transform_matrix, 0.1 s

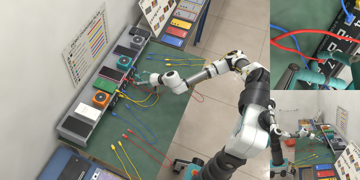R 658 -293 30, 82 0 -57, 57 0 82, 38, tips 0 53 154, 11 5 199, -10 4 199. Base. Camera 223 572 1385, 25 -49 -83, -90 -44 -1
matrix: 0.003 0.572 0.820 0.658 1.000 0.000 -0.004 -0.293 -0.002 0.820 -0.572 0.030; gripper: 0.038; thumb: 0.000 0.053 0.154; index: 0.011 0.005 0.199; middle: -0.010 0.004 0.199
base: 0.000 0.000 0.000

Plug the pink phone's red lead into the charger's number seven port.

matrix: -0.005 0.573 0.820 0.663 1.000 0.004 0.004 -0.294 -0.001 0.820 -0.573 0.033; gripper: 0.022; index: 0.006 0.003 0.197; middle: -0.004 0.003 0.197
